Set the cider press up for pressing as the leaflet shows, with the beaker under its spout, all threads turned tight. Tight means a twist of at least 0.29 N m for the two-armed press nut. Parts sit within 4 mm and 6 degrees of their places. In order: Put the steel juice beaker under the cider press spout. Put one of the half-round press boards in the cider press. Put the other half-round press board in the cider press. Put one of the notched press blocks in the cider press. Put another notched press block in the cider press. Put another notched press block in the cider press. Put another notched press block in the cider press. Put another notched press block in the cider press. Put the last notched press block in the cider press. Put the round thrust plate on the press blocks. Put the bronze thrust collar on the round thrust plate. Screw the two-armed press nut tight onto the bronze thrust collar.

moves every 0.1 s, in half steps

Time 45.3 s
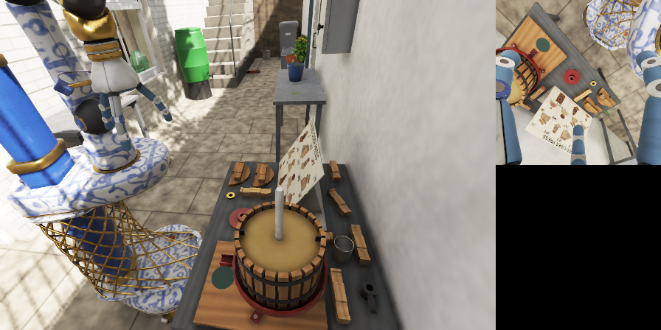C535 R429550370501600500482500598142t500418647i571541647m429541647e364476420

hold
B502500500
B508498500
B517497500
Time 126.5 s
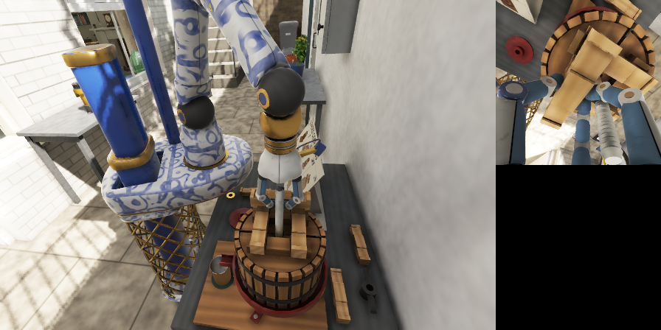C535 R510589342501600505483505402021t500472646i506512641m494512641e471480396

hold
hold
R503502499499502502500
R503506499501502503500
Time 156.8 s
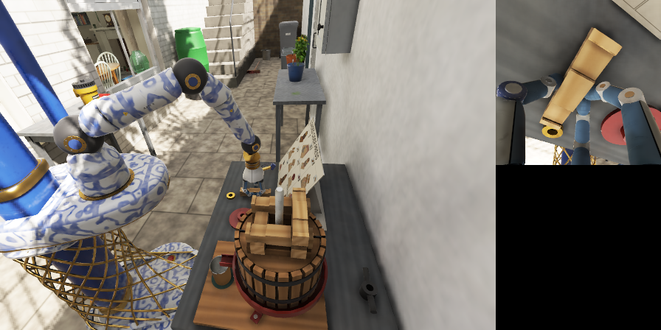C535 R494667434500600500484500401021t500472646i507512641m494512641e455534414

R501496498
R501474494i496483494m504482493
R502446487e492456476
R503418468500488500500i498482495m503481494
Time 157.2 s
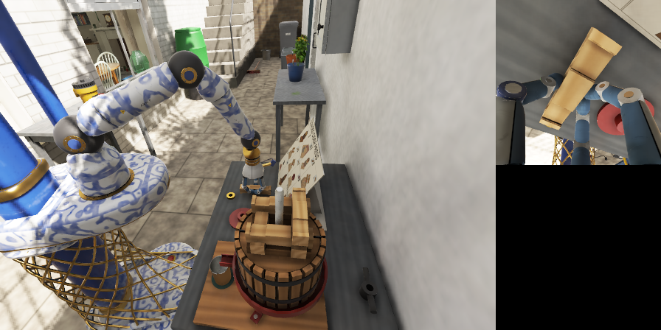C535 R494659432501600500485500401021t500471646i507511641m493511641e454529411

R505400445499474502500t500525489i489486490m512486490
R505392428501464503500
R501392422501460503500
R497394416499456502500
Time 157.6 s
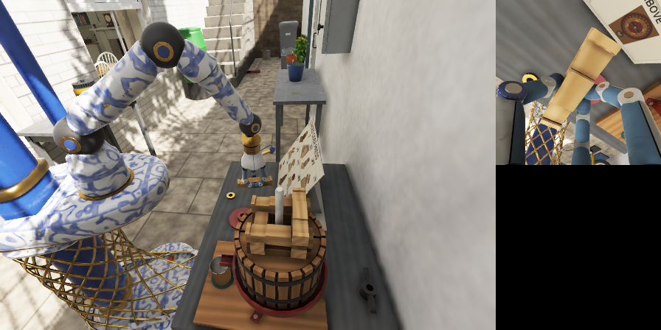C535 R494636417500600501512501401021t500472646i506512641m494512641e448512397

R496396413499454502500
R496398411500452504500e452444418
R494400410500450504500e447450422
R494400410500446504500e442454433
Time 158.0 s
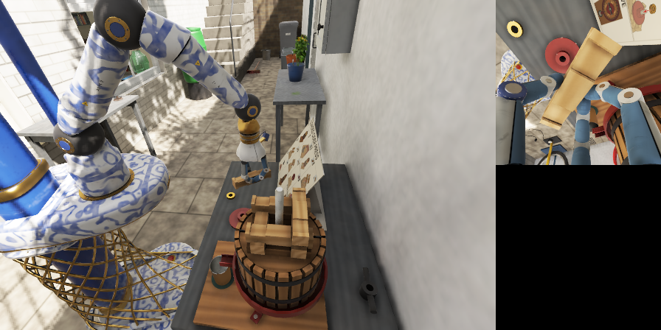C535 R493615398499600501546501411021t500472646i506512641m494512641e437499380

R491400411500444504500e440458441
R492402409501446503500
R492404404501448503500
R496406402500448504500
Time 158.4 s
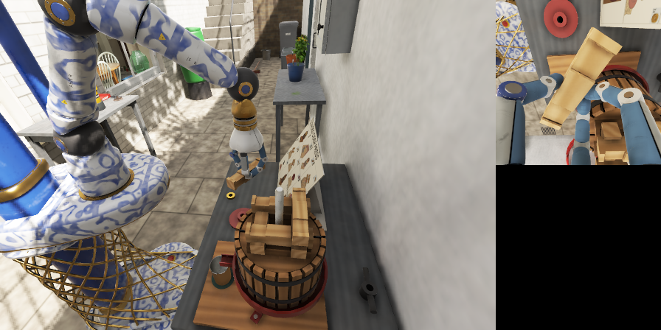C535 R492594378498600501577502436021t500472646i506512641m494512641e424490370

R500410402500450504500
R505416395501452503500
R513426390501456503500
R523448391501462503500i490485490m511485489e507522450
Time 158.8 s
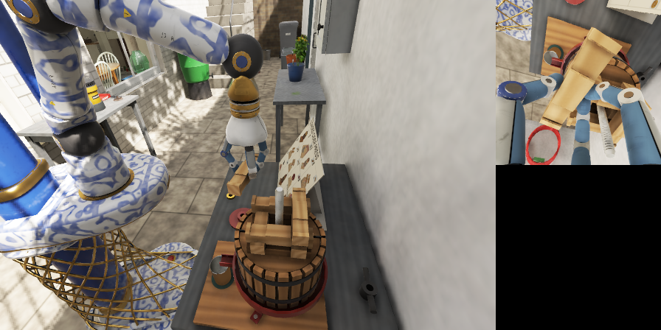C535 R493577356497600501594503465020t500472646i506512641m494512641e417488363

R532472395501466503500
R538502407501472503500
R538524428500480500500
R530538454500490500500
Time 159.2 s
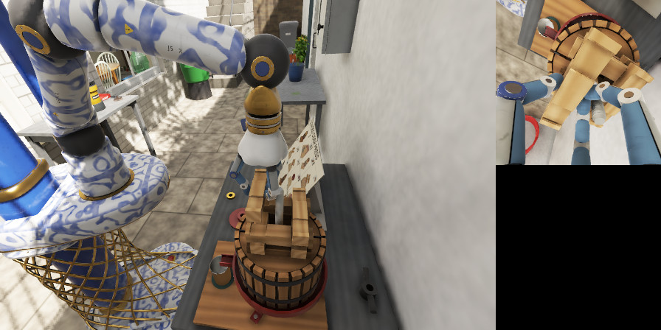C535 R501578338496600501598504483020t500471646i506511641m494511641e424497352

R519540476
R509528491
R503510499498500499500
Ri490486491m510485491
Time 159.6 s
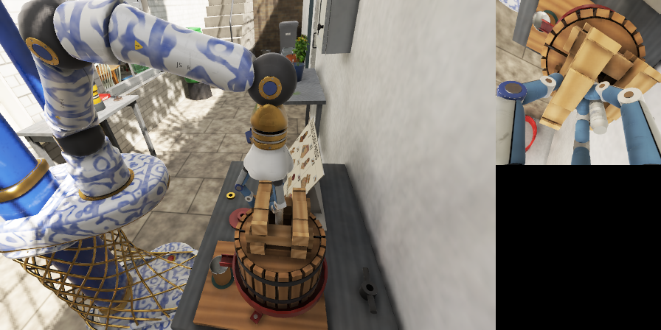C535 R502583336496600501599504484020t500471646i506511641m494511641e427501350

hold
R500500500
R496502500503500499500
R491506500504500500500
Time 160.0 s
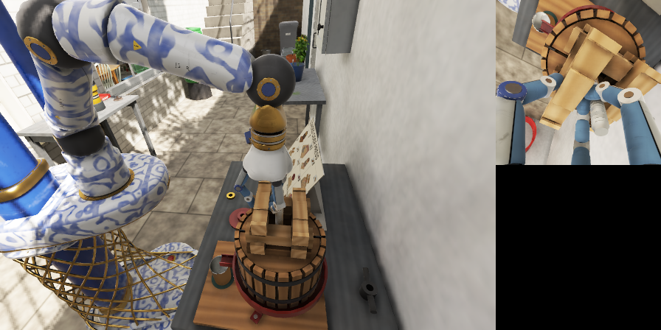C535 R502584336496600502599504484020t500471646i506511641m494511641e426500350

R491514500
R496522500
R498520499
R500514500
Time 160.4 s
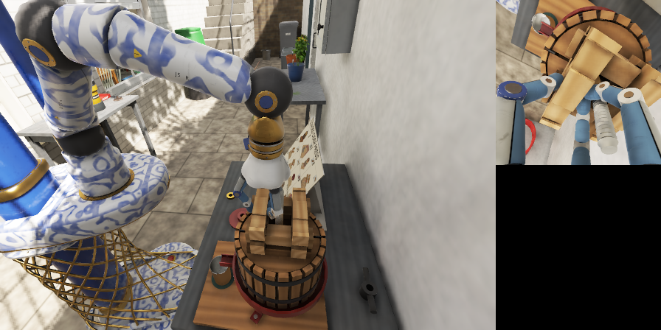C535 R501588336496600502599504484020t500471646i506511641m494511641e426501349

R500508500
R500506500
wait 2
Rt500513496i495493496m506493496
R500498500t500501500i499500500m501500500
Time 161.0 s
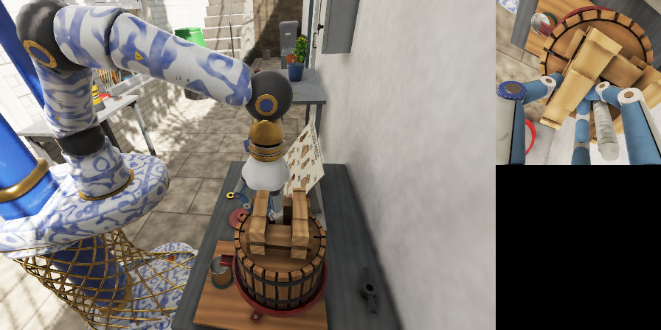C535 R501588336496600503599504484021t500471646i506511641m494511641e427501349

R500496500t500499500i501500500m499500500
R500494500t500499500i501501500m498501500
R500484500t500498500i502500500
R499472502t500498499i503501500m497501500
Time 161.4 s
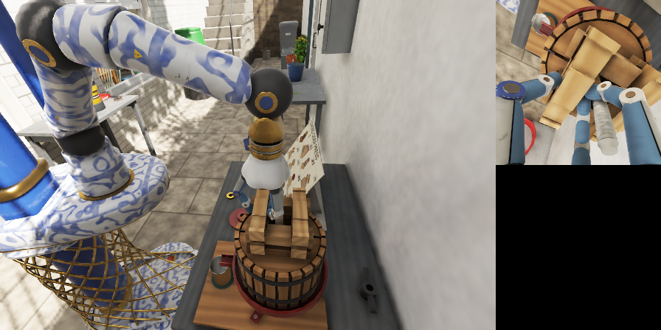C535 R501587336496600502599504484025t500469647i508513641m492513642e426501349

R498460504t500491500i517506503m483506503
R493450510t500490500i520506504m480506504
R482450527t500494500i519505504m481505504
R469456545500496500500t500501500i510501503m490501503
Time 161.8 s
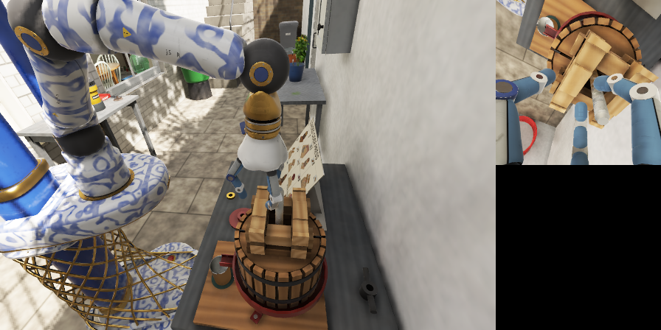C535 R499577339496600502599504484052t500459647i525518645m475518645e423496352

R459476564500494500500t500504500i505500501m495500501e458460526
R452500579500494500500t500504500m497500501
R450534587500492500500i502500500
R452560592500488500500
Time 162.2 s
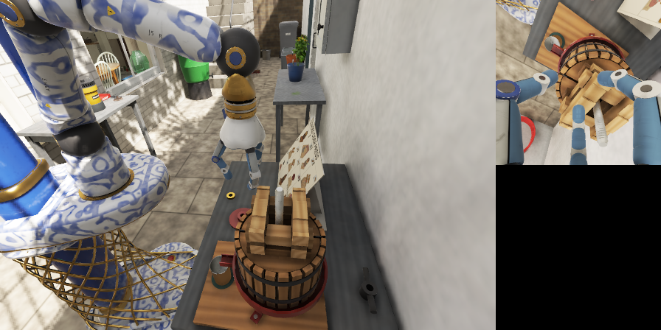C535 R490577354497600502599503489055t500464647i530518646m470518647e414488359

R458580589503488499500
R465594583503488499500
R474602579501486498500
R481606573499486497500
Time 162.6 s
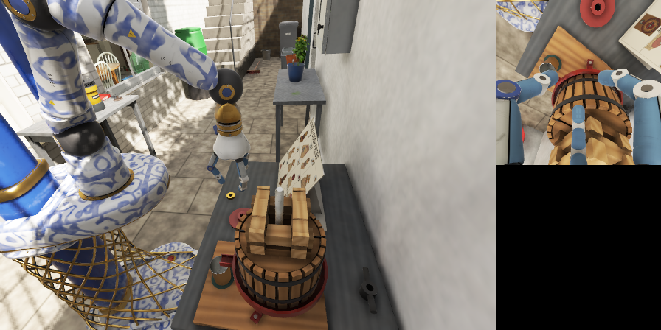C535 R482597373498600501600502498056t500464647i531518646m469518647e416488364

R487608572501486498500
R490610569501486498500e567542509
R494612566499486497500e574548517
R496612565500488496500
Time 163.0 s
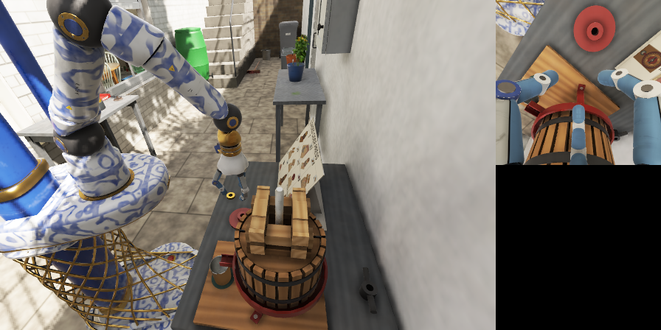C535 R480621388498600500600502508056t500464646i531518646m469518647e431496366

R500614563502488496500
R504614555501490498500
R504608542499492497500
R503596530499492497500
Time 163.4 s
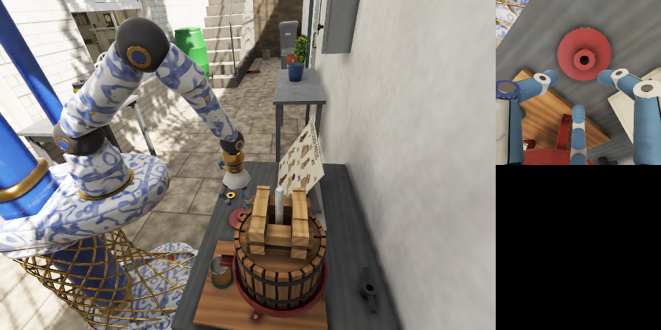C535 R480645400499600500599501515056t500464646i531518646m469518647e447511377

R503574517
R504554506
R502528501
hold
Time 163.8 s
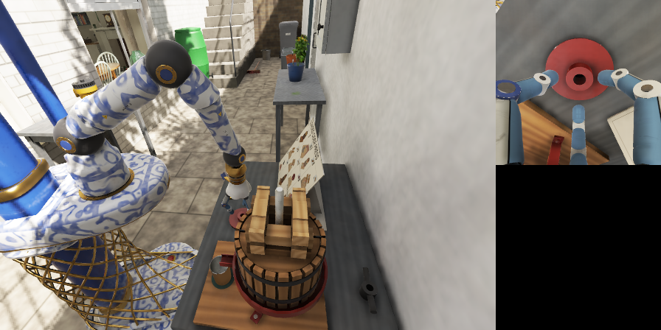C535 R480658402500600500598500518056t500464646i531518646m469518647e453520383

hold
hold
hold
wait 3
R504518500
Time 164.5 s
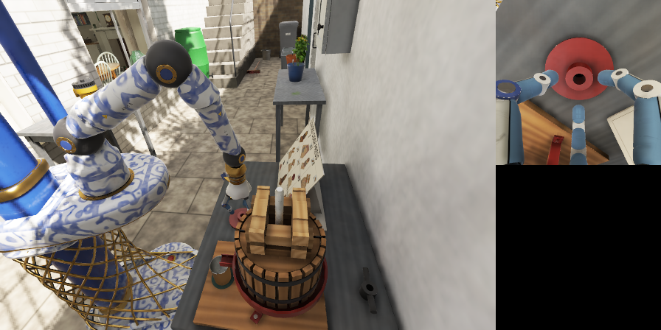C535 R480658402500600500598500518056t500464646i531518646m469518647e453520383

R506536501501502498500
R504544500
R502538501500500500500
R500522500
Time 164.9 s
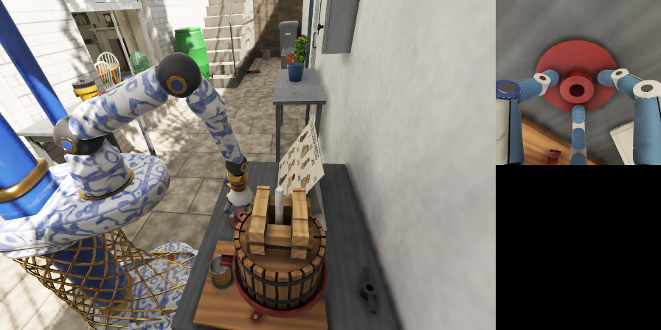C535 R481667402500600500599500517056t500464646i531518646m469518647e456526385

R500508500
hold
Rt500503500i498499500m503498500
Rt500508500i493496500m507495500
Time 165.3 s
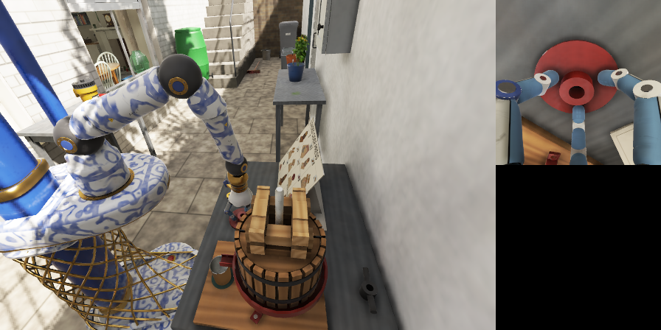C535 R481667402500600500599500517054t500465646i530517646m470518647e457527385

Rt500512500i490494500m511493500
Rt500511500i490494500m510494500
Rt500503499i497498499m504498498
Rt500508496i490494495m510494494
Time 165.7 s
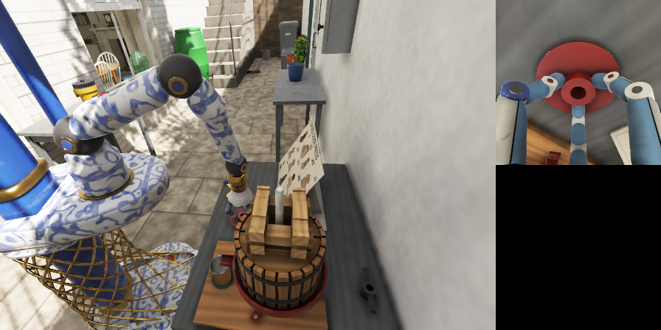C535 R481667402500600500599500517038t500472647i523514647m478513647e457527385

Rt500515492i482489489m518489488
Rt500517492i480488489m520489489
Rm518490490
hold
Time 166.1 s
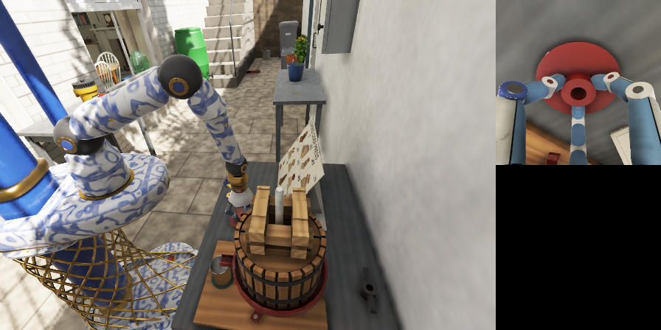C535 R481667402500600500599500517034t500474645i522513645m479512645e457527385

hold
hold
hold
R499496502
hold
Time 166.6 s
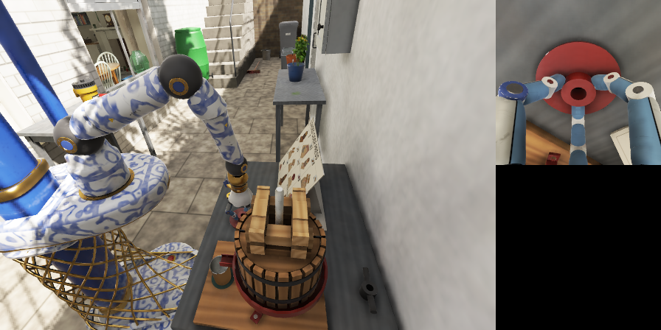C535 R481667402500600500599500517034t500474645i522513645m479511645e457527386

hold
hold
R499472497
R500442496
R505410489500496500500e463434453
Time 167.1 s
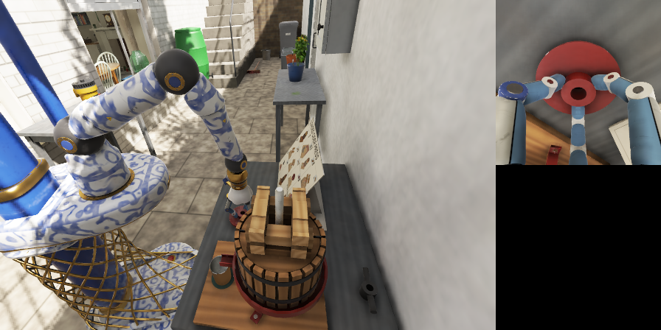C535 R481662402500600500599500517034t500474645i522513645m479511645e455523384

R510384480500492500500i482487490m518491491e451426437
R516370468500488500500
R521368463500486500500
R523370458499486502500
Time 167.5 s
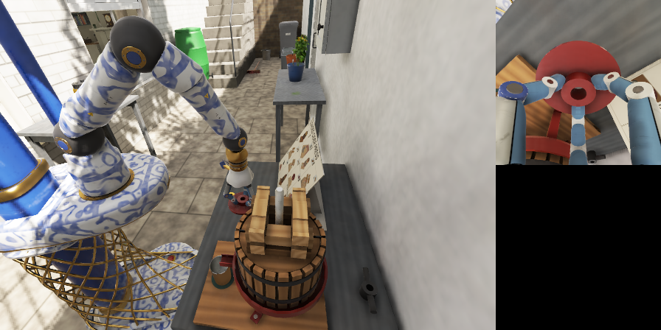C535 R484636396501600500597499525034t500474645i522513645m479512645e443507371

R524370456499484502500
R525372454500484500500e438456458
R527374451500482500500
R528376449499482502500
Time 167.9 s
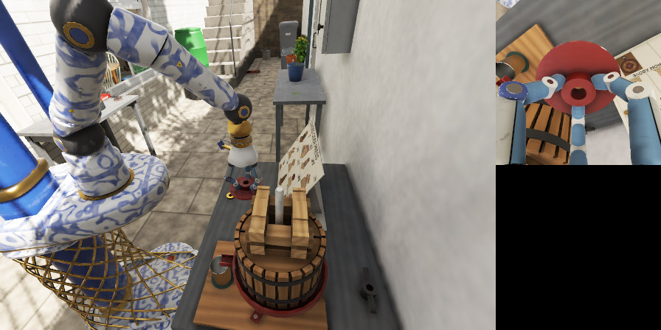C535 R489609386501600500593499536034t500474645i522513645m479512645e429496363

R527376451499482502500
R526376448500482500500
R526378444500482500500
R527382437499482502500e479494485
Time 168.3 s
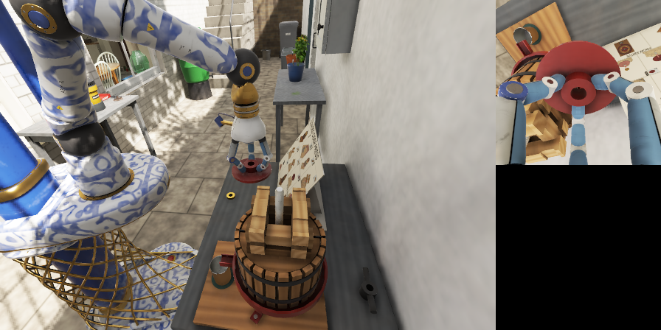C535 R495583375501600501587499549034t500474645i522513645m480512645e420490360

R529386434499484502500e491504482
R530394421500486500500
R532406413500486500500
R532432404498488499500i482487489m518492491
